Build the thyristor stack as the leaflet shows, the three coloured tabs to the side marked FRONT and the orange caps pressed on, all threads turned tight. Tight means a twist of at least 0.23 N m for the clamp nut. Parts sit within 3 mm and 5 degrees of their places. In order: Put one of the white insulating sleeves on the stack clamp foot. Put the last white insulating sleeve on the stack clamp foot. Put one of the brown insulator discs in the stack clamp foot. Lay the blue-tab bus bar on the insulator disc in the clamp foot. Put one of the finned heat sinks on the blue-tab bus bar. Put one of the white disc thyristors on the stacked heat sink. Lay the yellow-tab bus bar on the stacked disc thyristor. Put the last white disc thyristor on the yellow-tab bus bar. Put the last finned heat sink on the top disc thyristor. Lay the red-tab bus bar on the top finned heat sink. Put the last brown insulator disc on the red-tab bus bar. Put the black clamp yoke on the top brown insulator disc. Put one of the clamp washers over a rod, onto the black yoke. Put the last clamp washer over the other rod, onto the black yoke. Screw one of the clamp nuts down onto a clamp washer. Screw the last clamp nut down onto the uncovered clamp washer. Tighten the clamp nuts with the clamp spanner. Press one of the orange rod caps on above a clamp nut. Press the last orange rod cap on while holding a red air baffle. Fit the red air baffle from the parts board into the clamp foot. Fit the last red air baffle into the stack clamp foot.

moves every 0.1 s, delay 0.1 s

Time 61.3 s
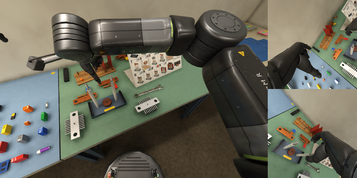C552 R464573326515599507456500590062t515508625i523585625m507585625r490540566l479539560e548528307 L402537313500600500500500400072t515512623i515395624m506456577r490460570l479461561e371520224 E500548

hold
hold
Lr500500498l500499499
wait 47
R512498499500501500500i500501500m500501500e509493499 L506503510500498500500t500497501i500509502
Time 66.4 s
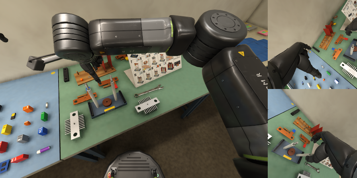C552 R464573326515599507456500590062t515508625i523585625m506585625r490540566l479539560e548528307 L402537313500600500500500400072t515512623i515395624m506456574r490460567l478461560e371520224 E500548

R525496499500502501500e521491500 L511508522500497500500t500495502i500510502
R542494499500504502500 L518513534500494500500i500509501
R554494499500505502500 L524517541500493500500t500496501i500505500
R560493499499506502500 L530522544500490500500t500495500i500504500
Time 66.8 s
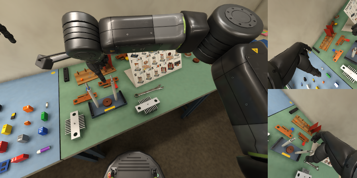C552 R474571326513599507459499591063t515508625i523586625m507586625r490540566l479539560e561525307 L406541322500600500505500400062t515507624i515405625m506456574r490460566l478461560e376509230 E500548

R562493499499506502500 L535527540500489500500t500495500i500505499
R562493498499506502500 L540530522501488500500i500505497
R562493498499505501500 L543531500501487500500t500496500i500505495
R562493497499506501500 L540530476501488500500t500496500i500505492
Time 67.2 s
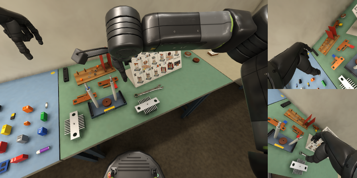C552 R494569325511599506465498594063t515508625i523586625m507586625r490540566l479539560e577525305 L417550334500600499517499401054t515502625i515411624m506456574r490460566l478461560e384498240 E500548

R562492497499506502500 L534530461501490500500t500496500i500504493
R562492497500506502500 L527536458501492500500t500496499i500504492e501498497
R562493498500505502500 L522543463500493500500t500496497i500504493e496506509
R562494499499505501500 L516552474499493499500t499495495i500504493e497509522
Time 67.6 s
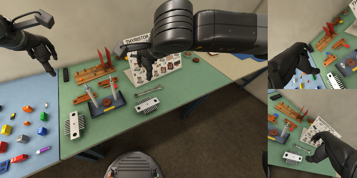C552 R517567325509600504472498596063t515508625i523586625m507586625r490540566l479539560e599527297 L430562323499600501530501405046t516498624i515417615m506456574r490460566l478461560e388492241 E500548

R562494500499506501500 L510557484500494499500t499495493i500505495
R562493499499506502500 L505560492500496500500t500496493i501505497
R562493499499506502500 L503561496500497500500t500496492i501504499
R562493498499506502500 L501562499500497500500t500496492i500504499
